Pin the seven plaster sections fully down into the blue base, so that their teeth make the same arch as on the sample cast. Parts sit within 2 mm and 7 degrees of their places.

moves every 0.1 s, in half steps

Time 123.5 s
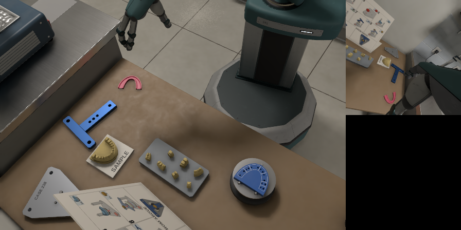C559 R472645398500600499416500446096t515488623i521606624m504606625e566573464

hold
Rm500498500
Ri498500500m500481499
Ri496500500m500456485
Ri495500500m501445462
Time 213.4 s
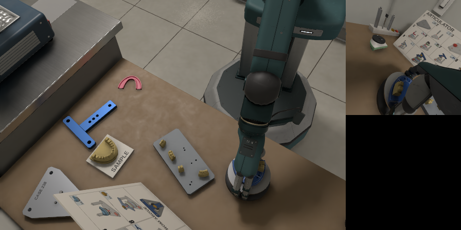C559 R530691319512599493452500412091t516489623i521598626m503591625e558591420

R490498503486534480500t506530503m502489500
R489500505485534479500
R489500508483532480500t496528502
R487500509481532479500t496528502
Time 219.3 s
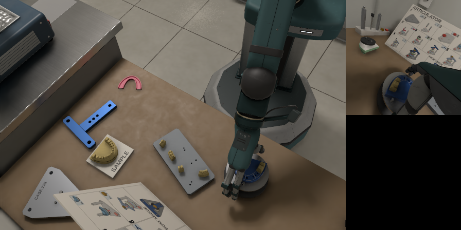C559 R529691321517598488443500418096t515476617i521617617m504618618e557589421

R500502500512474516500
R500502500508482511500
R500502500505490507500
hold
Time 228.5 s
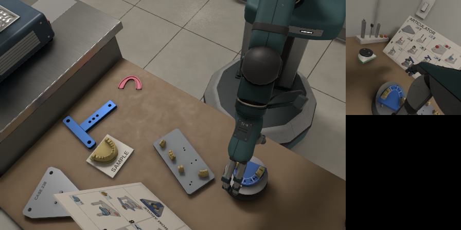C559 R527675320517598489443500418096t515477617i521617618m504617619e559586426

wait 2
Ri499499500m500498500
Rt500503502i497496503m500479502
Rt500507504i495493505m501445489
Rt501511505i495490505m502434465
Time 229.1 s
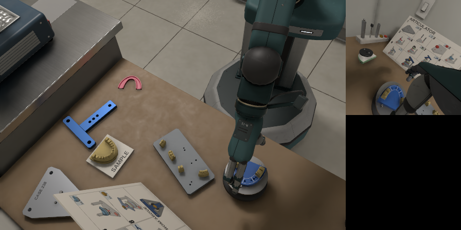C559 R527675320517598489443500418096t515479619i519614620m504591620e559586426

Rt501509505m502453460
Rm502480468
Rt500502501
Rm500498493
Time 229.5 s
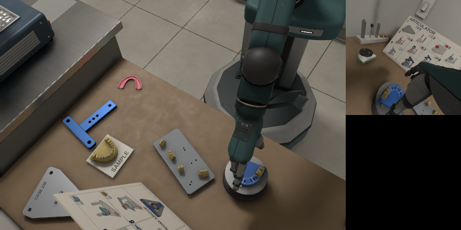C559 R527675320517598489443500418073t516488623i515606623m506544576e559586426

hold
hold
R494502502501496504500t500505501i500494502
R487502502501492509500t500514501i500481502
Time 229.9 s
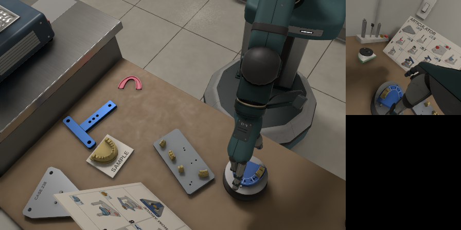C559 R526675320515598489445499417069t515490623i515603624m506543574e559586426

R475506503503484515500
R465508506505478521500t500511501i500487500
R460512506507474524500i500489500
R459514507509474526500t500504498i500487500
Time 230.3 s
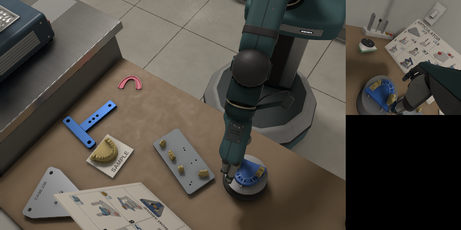C559 R519677321500600495459495409045t515503625i515583625m506543574e557587425

R459516507509474526500t500508499i500488500
R460518509509474526500t500510500i500488500
R460518509509474526500t500511500i500489500
R459518507509474526500t500511500i500495500
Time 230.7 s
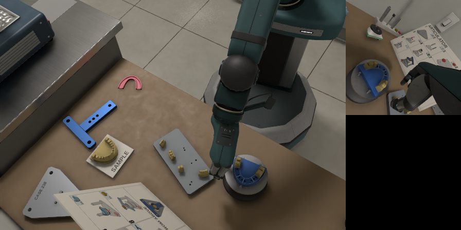C559 R509681323482598499479496402026t515515625i516568626m506543574e554589424

R457516509509474526500t500510500i500496500
R457514509510474525500t500510500
R460512509511474526500t500502499i500495499
R460512509511474526500t501512497i502485496m500500498
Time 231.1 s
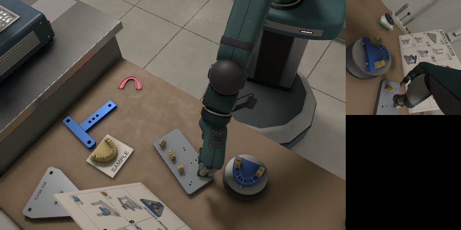C559 R500684324463593501499501400015t516524624i516564625m506543574e551591422

R458510510511474526500t500503499i500497499m500501500
R460510509510474525500t500512498i501491497m500500498
R463508509510476525500t499499502i498508502m500500501
R464506508508480521500t500502500i499500500m501500500
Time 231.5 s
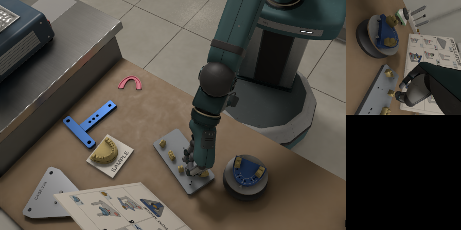C559 R491685326447585500517510402005t515531624i516559624m506543573e548592421

R473504507506486515500t500496501i499508502m500500501
R483502504504490509500
hold
hold
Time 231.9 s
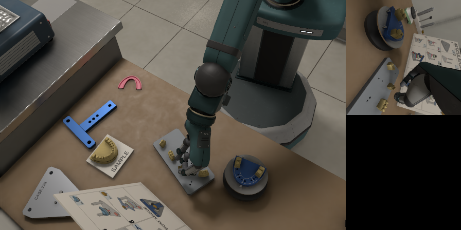C559 R488686327442581499522514403010t515529624i516564625m506543574e547593421

R498500501500500500500
hold
R500500500
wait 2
R497512500499502498500
R497524500499504498500
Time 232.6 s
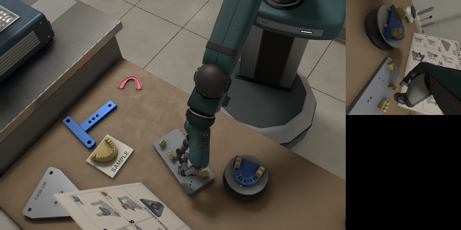C559 R488687327442581499521513403010t515529624i516564625m506543574e547593421

R497530500
R500528500
R500522500500500500500
R500514500
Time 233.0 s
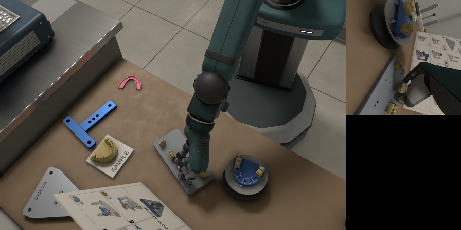C559 R487693327442582499520513403010t515529624i516564625m506543574e546596419

hold
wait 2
Rt500504500i500497500
hold
Ri500496500
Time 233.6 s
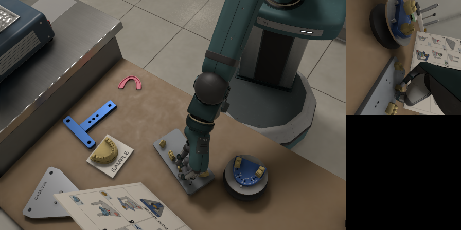C559 R488693327442582499520513403006t516532624i515562625m506543574e545596419

Rt499503500i500496500
Ri500496500
Rt500503500i501496500
Rt500499500i500499500
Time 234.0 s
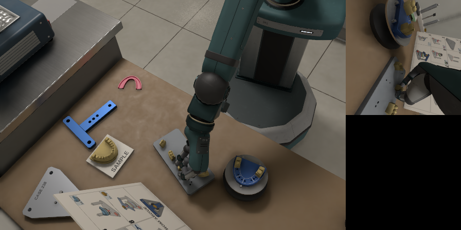C559 R488693327442582499520513403003t515533624i516559626m506543574e545596419

Rt501503499i501496499
Rt501507498i501493497m500500497
Rt501510497i501491496
Rt501508498i501493498m500500497
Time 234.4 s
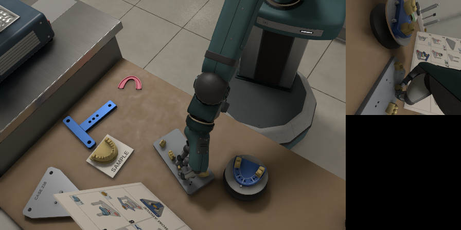C559 R487693327442582499520513403002t515534624i516558625m506544572e545596419

R500500500t500504499i500497499m500500497
Rm500500497
Rt500503499m500500497
Rm500500497
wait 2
R500498500
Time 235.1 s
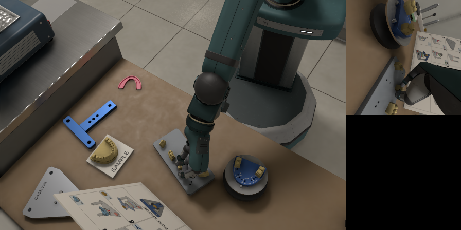C559 R488693327442582499520513403003t515534624i516558625m506544567e545596419

R500494500
R500488500
R502482499
R509476499
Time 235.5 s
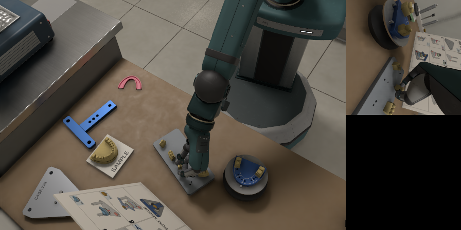C559 R488691327442582499520513403003t515534624i516558625m506544566e546595419

R519470496500496500500
R540464491500492500500
R560458484500490500500
R573452482500486500500
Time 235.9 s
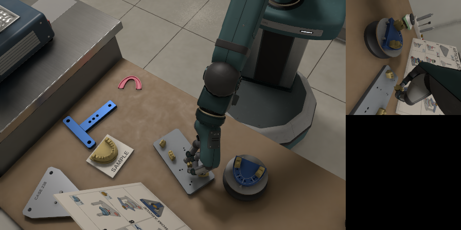C559 R494685325442582497524513404003t515534624i516558625m506544566e550591422

R581446479500484500500
R583444478500484500500t501504499
R583448478500484500500
R584460480500484500500i501497499
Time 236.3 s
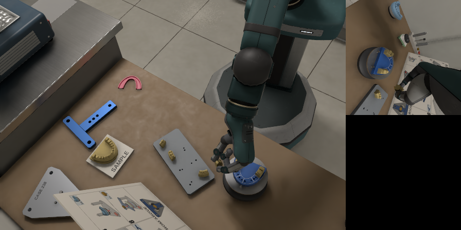C559 R513672320442581489536513408003t515534624i516558625m506544566e558586426

R584476480500484500500
R577492480500486500500
R563506482500488500500
R545518488500492500500
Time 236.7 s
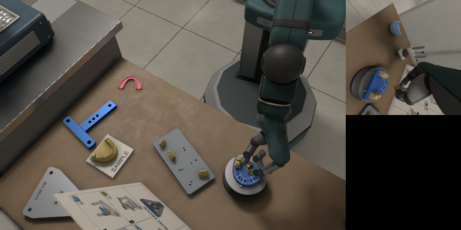C559 R528669316443581483545513412003t515534624i516558625m506544566e563585427

R527524493
R512520496502498499500
R504514499
hold
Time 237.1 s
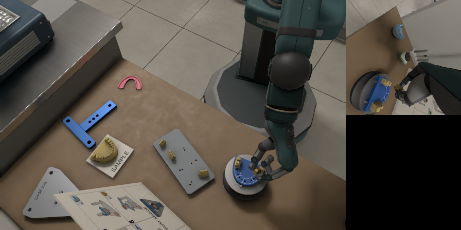C559 R532673315444581483547514413003t515534624i516558625m506544566e564586425

hold
hold
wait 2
R500508500497500500500
R500518500497502500500
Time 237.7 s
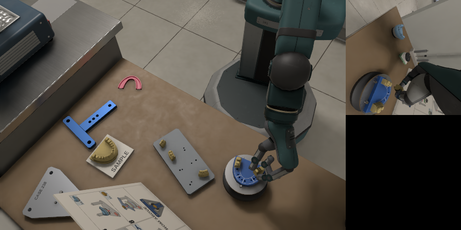C559 R532674315444581482547513413003t515534624i516558625m506544566e564586425

R500522500
R499522498
R500516500
R500510500
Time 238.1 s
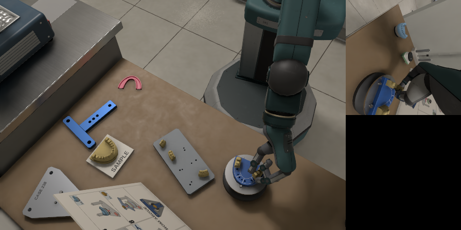C559 R532679315444581482547513412003t515534624i516558625m506544566e563587423

R501504502
R502504503
hold
R502502499i500498500
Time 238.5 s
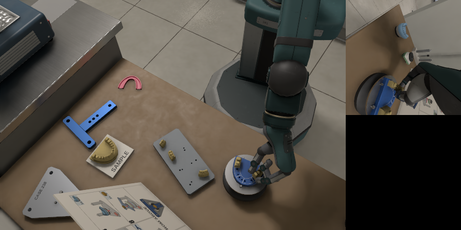C559 R532679316444581482547513412003t515534624i516558625m506544566e563587423

R500504500
R500506500
R500504500
R500504500i500496499m500500501
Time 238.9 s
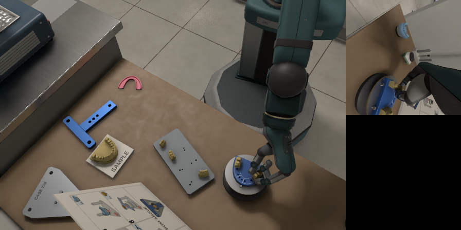C559 R532680315444581482547513412002t516534624i516559626m506544566e563587422

hold
hold
hold
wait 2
R500496500
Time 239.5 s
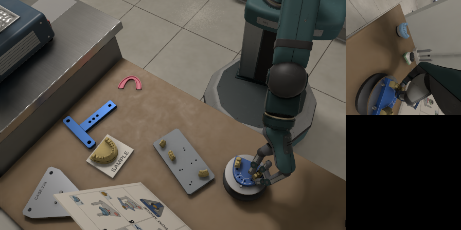C559 R532681315444581482547513412002t516534624i516559625m506544567e563587422

R500490500
R498480501
R498472501
R500470500
